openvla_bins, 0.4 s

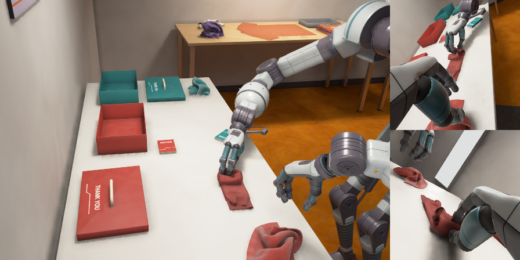R 126 154 1343, -24 97 -6, -33 -13 -94, 8, tips 22 47 151, 30 74 153, 6 76 153. L 300 205 1059, -3 88 47, 68 36 -64, 41, tips 22 -27 153, 29 -89 155, 6 -89 154. Base. Camera 789, 2 -88 -47

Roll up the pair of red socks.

128 128 128 124 127 130 0 128 132 128 128 124 127 128 124 128 128 128 128 128 128 128 87 128 128 128 128 128 128 128 128 128 128 128 128
